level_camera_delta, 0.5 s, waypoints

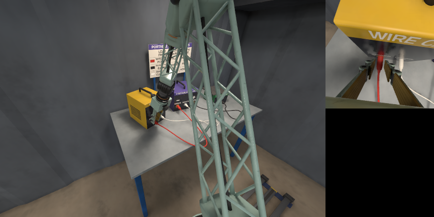R -58 587 753, -23 94 24, 71 0 70, 38. Base. Camera 678, 0 54 84, 100 0 0

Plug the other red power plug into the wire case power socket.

R540418459500500500500 B500500500
